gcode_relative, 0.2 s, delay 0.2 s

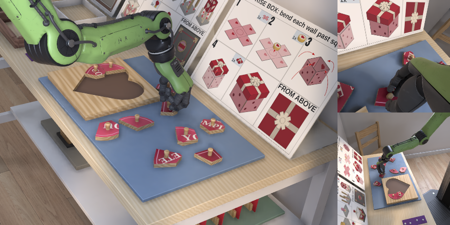R 518 -350 42, 6 31 -95, 18 -94 -30, 15, tips 15 32 124, 24 62 126, 7 62 125, -10 40 65. Base. Camera -519 -1012 795, 71 45 -54, 58 -81 9

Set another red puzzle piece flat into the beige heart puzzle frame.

G91 G1 X-0.1 Y0.8 Z-0.4 A-9.2 B0.6 C20.2 S15.2
